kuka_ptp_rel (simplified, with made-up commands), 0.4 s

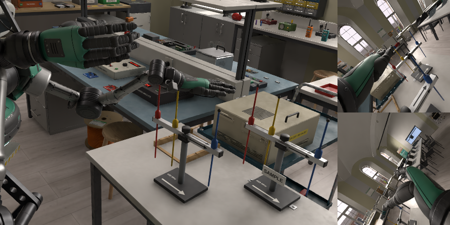R joints 62 40 -7 137 25 -85 123, 441 -199 682, 76 63 15, 62 -78 10, 96, tips 15 -12 123, 21 106 124, 4 106 125, -13 107 122, -28 104 102. L joints 56 21 -27 89 1 -76 36, 687 218 348, 45 12 -88, -85 -23 -47, 29, tips 56 -104 74, 27 -142 99, 5 -153 102, -17 -144 98, -40 -122 85. Torso joints 331. Base. Camera 558 -868 822, 0 91 -42, 100 4 7

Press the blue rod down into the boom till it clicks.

R: PTP_REL {A1 -0.16, A2 0.05, A3 0.16, A4 0.07, A5 0.07, A6 0.04, A7 -0.02}
L: PTP_REL {A1 10.52, A2 -9.03, A3 -8.81, A4 -21.76, A5 -3.14, A6 8.25, A7 6.91}
L: GRIP(29.1)
